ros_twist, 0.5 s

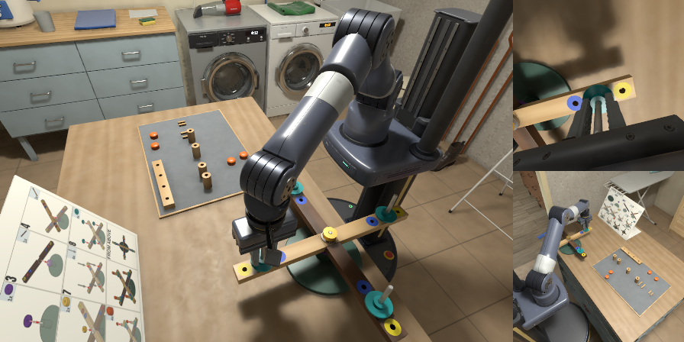R 566 348 110, 0 0 -100, 100 5 0, 23. Base. Camera 696 637 636, -26 -69 -67, -94 34 2

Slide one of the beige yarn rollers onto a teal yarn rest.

twist: {linear: {x: 0.002, y: -0.010, z: 0.022}, angular: {x: 0.00, y: 0.00, z: -0.01}}
gripper: {position: 0.036}
cmd_vel: {linear: {x: 0.000, y: 0.000}, angular: {z: 0.000}}
